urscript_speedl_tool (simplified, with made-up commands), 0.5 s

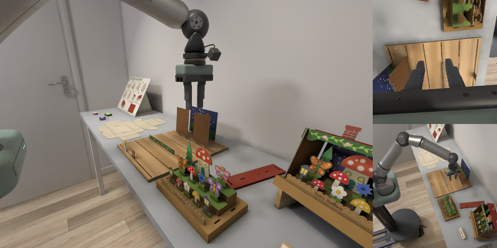R 25 108 537, 0 100 0, -80 0 -60, 36. Base. Camera 315, 0 30 95, 100 1 0

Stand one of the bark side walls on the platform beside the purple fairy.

speedl(in_tool([-0.147, -0.165, -0.004, 0.00, 0.00, 0.00]), a=5)
rq_move(173)
set_base([0.000, 0.000, 0.000])
